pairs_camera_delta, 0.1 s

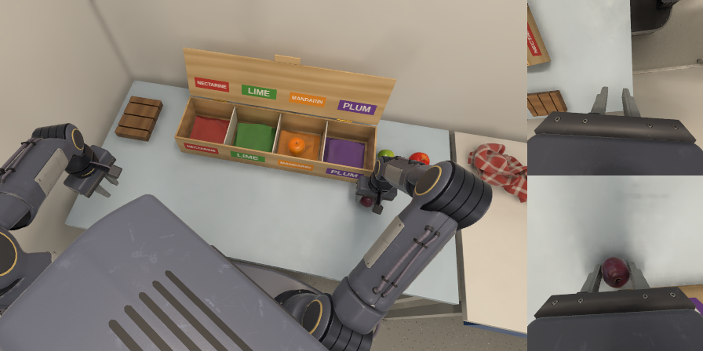R 340 80 1046, 0 43 90, -98 -18 9, 48. L -403 31 829, 1 43 90, -39 83 -39, 26. Base. Camera 1003, 0 -43 -90

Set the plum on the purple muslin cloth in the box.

R: position x=+1 y=+0 z=-1 grip=-2 | L: position x=+0 y=+0 z=+0 | base forward=+0 left=+0 turn_left=+0.0
